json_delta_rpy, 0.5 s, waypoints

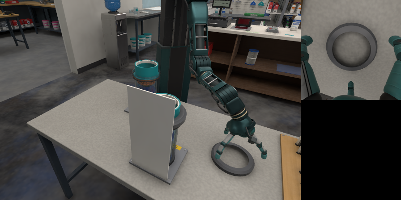R 569 7 57, 11 0 -99, -72 -69 -8, 148, tips 0 -102 140, 88 51 141, -88 51 141. Base. Camera 967 -474 620, -81 23 -54, 26 96 1

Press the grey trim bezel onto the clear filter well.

{"arm": {"position": {"x": 3.9, "y": -1.1, "z": -46.0}, "rotation": {"roll": -0.1, "pitch": 5.9, "yaw": -0.1}, "thumb": {"thumb_x": 0.0, "thumb_y": 6.6, "thumb_z": 5.7}, "index": {"index_x": -5.1, "index_y": -2.6, "index_z": 5.3}, "middle": {"middle_x": 6.2, "middle_y": -3.7, "middle_z": 5.4}}, "base": {"forward": 0.1, "left": 0.0, "turn_left": 0.0}}
